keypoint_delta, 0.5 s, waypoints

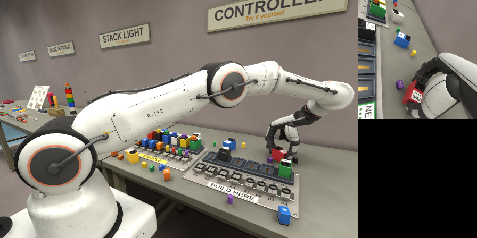R 415 358 678, 0 100 0, -33 0 94, 52, tips 21 29 176, 34 102 178, 9 103 177, -14 57 91, -30 56 82. Base. Camera 1150, -1 28 96, 100 4 0

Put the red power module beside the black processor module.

R489468501483499513520499489t503531492i498483497m499485496r500501492l500502493 B500500500
